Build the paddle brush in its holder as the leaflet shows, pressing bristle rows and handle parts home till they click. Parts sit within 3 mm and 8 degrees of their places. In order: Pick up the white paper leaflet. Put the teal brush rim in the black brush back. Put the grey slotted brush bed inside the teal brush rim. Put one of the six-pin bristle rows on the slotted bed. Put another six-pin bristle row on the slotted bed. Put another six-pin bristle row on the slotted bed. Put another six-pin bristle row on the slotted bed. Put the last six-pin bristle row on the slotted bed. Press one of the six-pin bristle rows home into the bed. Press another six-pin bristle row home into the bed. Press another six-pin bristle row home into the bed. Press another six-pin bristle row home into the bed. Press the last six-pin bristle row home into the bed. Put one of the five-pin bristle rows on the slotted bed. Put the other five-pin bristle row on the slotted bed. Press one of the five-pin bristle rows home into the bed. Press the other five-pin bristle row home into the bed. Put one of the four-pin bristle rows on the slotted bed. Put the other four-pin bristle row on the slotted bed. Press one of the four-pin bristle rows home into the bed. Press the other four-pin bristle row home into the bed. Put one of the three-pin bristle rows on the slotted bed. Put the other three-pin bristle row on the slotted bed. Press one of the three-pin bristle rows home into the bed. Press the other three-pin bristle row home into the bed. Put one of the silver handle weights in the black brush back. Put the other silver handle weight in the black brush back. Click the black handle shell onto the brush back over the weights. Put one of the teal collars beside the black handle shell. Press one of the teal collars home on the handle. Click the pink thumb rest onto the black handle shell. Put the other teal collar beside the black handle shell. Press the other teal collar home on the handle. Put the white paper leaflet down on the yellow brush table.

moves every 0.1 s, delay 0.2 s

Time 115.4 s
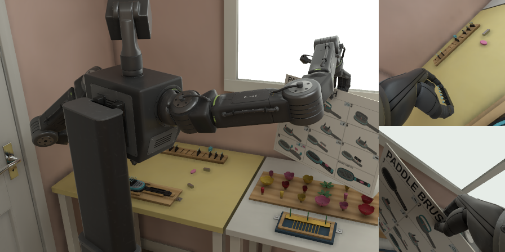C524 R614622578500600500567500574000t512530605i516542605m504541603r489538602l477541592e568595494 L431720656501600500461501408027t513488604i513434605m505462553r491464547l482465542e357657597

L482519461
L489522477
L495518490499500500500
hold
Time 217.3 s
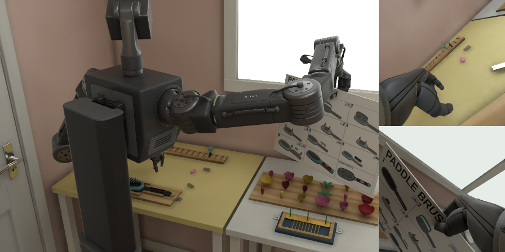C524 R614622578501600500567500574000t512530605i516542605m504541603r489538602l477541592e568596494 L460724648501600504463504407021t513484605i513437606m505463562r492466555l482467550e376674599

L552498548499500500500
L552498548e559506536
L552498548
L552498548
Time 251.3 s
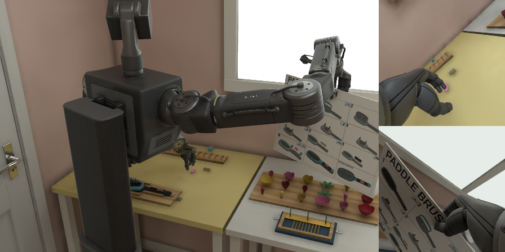C524 R614622578501600500567500574000t512530605i516542605m504541603r489538602l477541592e568596494 L493724651501600501462501407030t512482605i519439606m505439605r492466556l482467550e414687598

L530520533e526484545
L516527520e513487534
L506528510501501499500e505490523
L500521503e501494513
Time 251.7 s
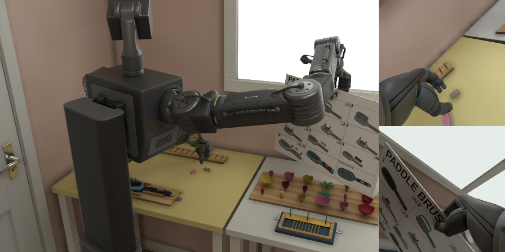C524 R614622578500600500567500574000t512530605i516542605m504541603r489538602l477541592e568596493 L507727665500600499458499409030t512482605i519439606m505439605r492466556l482467550e427683613

hold
hold
hold
hold
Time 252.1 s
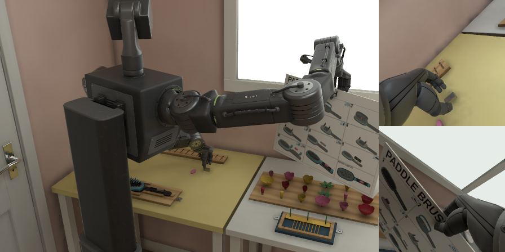C524 R614622578501600500567500574000t512530605i516542605m504541603r489538602l477541592e568595493 L509734668500600500458500409030t512482605i519439606m505439605r492466556l482467550e428680619

hold
hold
hold
hold
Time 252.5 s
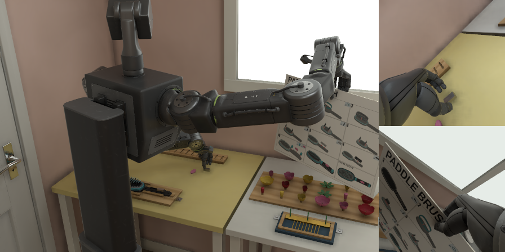C524 R614622578500600500567500574000t512530605i516542605m504541603r489538602l477541592e568595493 L509735668500600500458500409030t512482605i519439606m505439605r492466556l482467550e428680619

hold
hold
L499503500
L499508500
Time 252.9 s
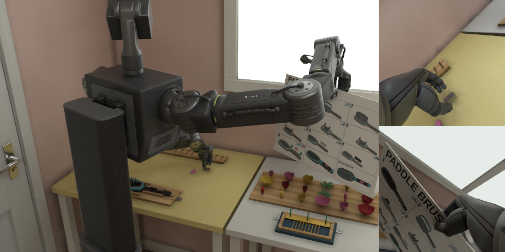C524 R614622578500600500567500574000t512530605i516542605m504541603r489538602l477541592e568595493 L509735668500600500458500409030t512482605i519439606m505439605r492466556l482467550e428680619

L499511500
L498512499
L498508499
hold
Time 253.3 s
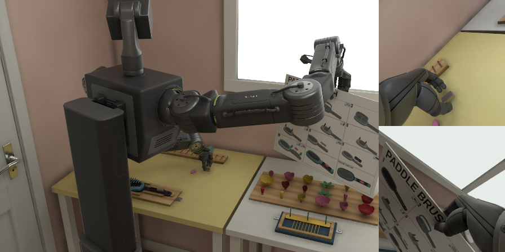C524 R614622578500600500567500574000t512530605i516542605m504541603r489538602l477541592e568595493 L509737668500600500458500409030t512482605i519439606m505439605r492466556l482467550e429680619

L499501500
Lt500495500i500504500m500503500
Lt500493500i500506500m500505500
Li500506500
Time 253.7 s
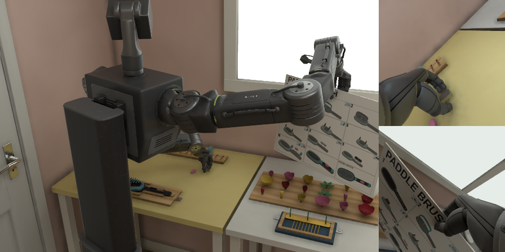C524 R614622578500600500567500574000t512530605i516542605m504541603r489538602l477541592e568595493 L509739668500600500458500409030t512482605i519439606m505439605r492466556l482467550e429681619

Lt500495500i500506500m500505500
Lt500495500i500506500m500505500
Lt500495500i500506500m500505500
Lt500495500m500505500
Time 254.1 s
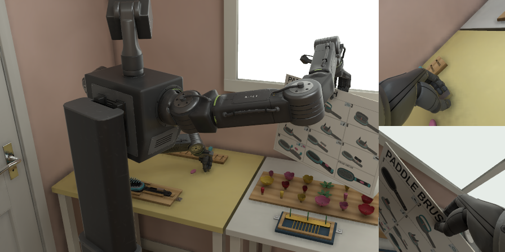C524 R614622578500600500567500574000t512530605i516542605m504541603r489538602l477541592e568595493 L509739668500600500458500409016t512475605i520447606m505445605r492466556l482467550e429680619

Lt500497499i500503499m500501500
Lt501491497i499505498m500503498r500500498l500500499
Lt502484494i499508497m500506497l501500498
Lt502483493i499509496m500507496r500500497
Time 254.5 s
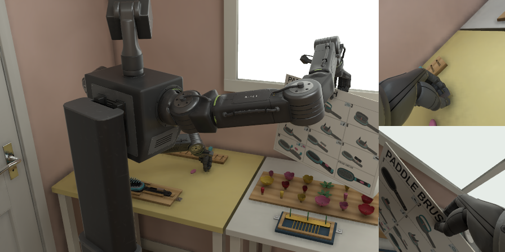C524 R614622578500600500567500574000t512530605i516542605m504541603r489538602l477541592e568595493 L509739668500600500458500409009t512472605i520451606m505449606r492466556l482467550e429680619

Lt502483493i498510496m500508496l501500498
Lr500500498l501500498
Lm499508497r500500498l500500498
Lr500500498l500500498
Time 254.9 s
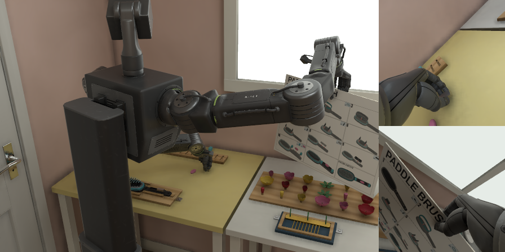C524 R614622578500600500567500574000t512530605i516542605m504541603r489538602l477541592e568595493 L509739668500600500458500409007t512470604i520451605m506450604r492466553l483467548e429680619

hold
Lr500500498l500500498
L498491500
L498476500
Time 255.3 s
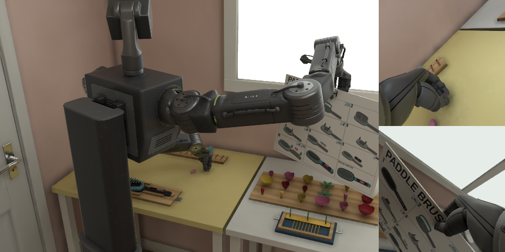C524 R614622578500600500567500574000t512530605i516542605m504541603r489538602l477541592e568595493 L509739668500600500458500409007t512470604i519451605m505450605r492467550l482467545e429680619

L494460497r500499498l500499499
L487449491
L474454480499499500500
L460469468e458506489
